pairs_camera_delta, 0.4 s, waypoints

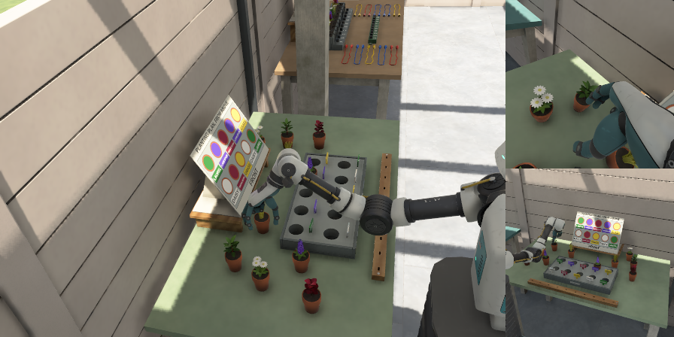R 33 177 1456, 12 92 36, -99 14 -2, 67, tips 15 6 124, 24 88 126, 6 88 125, -10 40 66, -21 39 60. Base. Camera 1161, -9 -79 -61

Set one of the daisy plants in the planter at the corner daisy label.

position x=-35 y=+41 z=-44 rotation rx=-0.6 ry=-7.0 rz=-5.2 grip=+1 thumb thumb_x=+0 thumb_y=+0 thumb_z=+0 index index_x=+0 index_y=+0 index_z=+0 middle middle_x=+0 middle_y=+0 middle_z=+0 ring ring_x=+0 ring_y=+0 ring_z=+0 little little_x=+0 little_y=+0 little_z=+0 | base forward=+0 left=+0 turn_left=+0.0
